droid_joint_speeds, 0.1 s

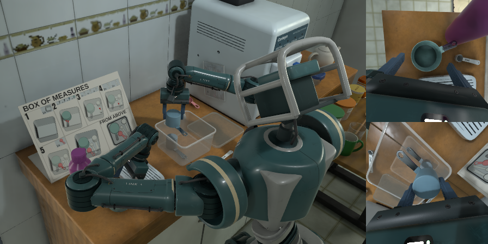R joints 88 8 -74 65 -99 103 -92, 543 -20 157, 1 0 -100, 53 85 1, 59. L joints 88 56 -95 123 73 -107 -30, 384 296 80, 4 42 -90, 100 -10 0, 108. Torso joints 330. Base. Camera -353 658 956, 62 -51 -59, -59 -80 6

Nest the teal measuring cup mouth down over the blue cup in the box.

[-0.21, 0.02, -0.12, 0.08, -0.11, -0.21, 0.04, 0.53, -0.14, 0.07, -0.09, -0.03, -0.20, 0.15, -0.05, 0.02, 0.000, 0.000, 0.000, 0.00]
